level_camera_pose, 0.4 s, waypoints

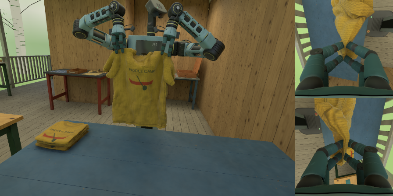R -149 14 897, 11 97 -22, -15 -20 -97, 0, tips 18 -2 130, 19 11 131, -19 2 130, -19 -10 131. L 97 14 867, -16 97 -19, 9 20 98, 0, tips 20 9 128, 19 -7 127, -19 -8 128, -19 6 127. Base. Camera 533, 2 29 96, 100 -6 0
R463503474511597478485480403000t500500500i500500500m500500500r500500500 L524503467484597481509520598000t500500500i500500500m500500500r500500500 B500500500

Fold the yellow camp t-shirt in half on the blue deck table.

R462510470511597478485480403000t501529478i500455462m500460462r500544462 L525509462484597481509521597000t499475484i500534473m500536471r500466472
